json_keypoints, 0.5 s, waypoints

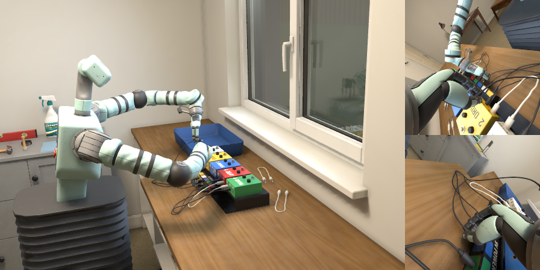R 515 4 32, 4 1 -100, -4 100 1, 5, tips 14 29 104, 21 47 105, 4 46 105. L 570 147 193, 0 0 -100, 21 98 0, 5, tips 13 -30 105, 20 -47 106, 7 -48 105. Base. Camera 22 -1753 804, 28 92 -29, 95 -31 -5
{"right": {"points": [510.8, 3.5, 152.4, 515.8, -8.0, 32.4, 514.7, 16.8, 32.5], "thumb": [14.2, 29.1, 104.5], "index": [20.5, 46.6, 105.5], "middle": [4.5, 46.4, 104.9]}, "left": {"points": [569.6, 147.2, 313.2, 572.3, 158.9, 193.1, 567.0, 134.7, 193.2], "thumb": [13.2, -30.0, 104.7], "index": [20.2, -46.6, 105.6], "middle": [6.5, -48.3, 105.4]}, "base": [0.0, 0.0, 0.000]}

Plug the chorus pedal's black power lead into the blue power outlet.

{"right": {"points": [525.3, 5.8, 152.9, 526.0, -4.8, 33.0, 524.4, 15.2, 32.8], "thumb": [14.9, 48.3, 97.2], "index": [18.0, 36.6, 101.5], "middle": [4.3, 38.4, 100.8]}, "left": {"points": [569.9, 147.3, 312.6, 572.2, 156.6, 192.6, 567.9, 137.1, 192.7], "thumb": [15.4, -50.2, 96.2], "index": [17.8, -36.5, 101.5], "middle": [5.0, -38.4, 100.6]}}
